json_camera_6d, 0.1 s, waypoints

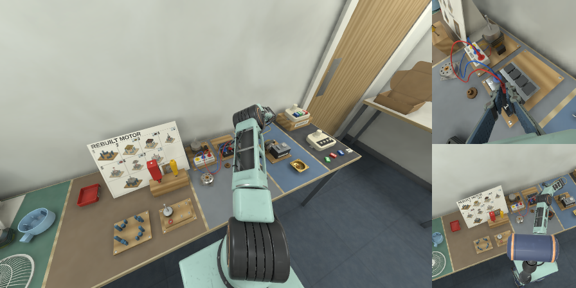R 111 2 977, -61 57 55, 1 -69 72, 10. Base. Camera 758, 0 -72 -70
{"arm": {"position": [0.111, 0.002, 0.977], "rotation": [-0.794, -0.445, -0.415, 0.009, -0.690, 0.724], "gripper": 0.010}, "base": [0.000, 0.000, 0.000]}

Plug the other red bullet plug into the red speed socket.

{"arm": {"position": [0.111, 0.012, 0.987], "rotation": [-0.797, -0.440, -0.415, 0.009, -0.695, 0.719], "gripper": 0.000}, "base": [0.000, 0.000, 0.000]}
